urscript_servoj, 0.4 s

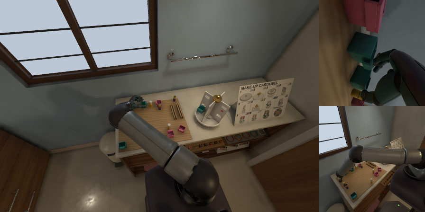R joints -41 85 -19 56 -64 54 60, 684 142 48, 8 -86 -50, 100 9 0, 50, tips 15 15 124, 24 80 125, 6 80 125, -10 40 65, -21 39 59. Torso joints 793. Base. Head -11 52. Camera 17 141 852, 60 -12 -79, -20 -98 0
servoj([-0.7153, 1.4814, -0.3403, 0.9691, -1.1238, 0.9362, 1.0552])
rq_move(122)
set_thumb([0.015, 0.015, 0.124])
set_index([0.024, 0.080, 0.125])
set_middle([0.006, 0.080, 0.125])
set_ring([-0.010, 0.040, 0.065])
set_little([-0.021, 0.039, 0.059])
set_torso([0.793])
set_base([0.000, 0.000, 0.0000])
set_head([-0.1989, 0.9076])

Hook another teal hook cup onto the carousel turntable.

servoj([-0.6991, 1.5104, -0.3121, 0.9408, -1.1542, 0.9539, 1.0712])
rq_move(185)
set_thumb([0.016, 0.020, 0.125])
set_index([0.024, 0.074, 0.125])
set_middle([0.006, 0.074, 0.125])
set_ring([-0.010, 0.040, 0.066])
set_little([-0.021, 0.039, 0.060])
set_base([0.000, 0.000, 0.0006])
set_head([-0.1960, 0.9082])
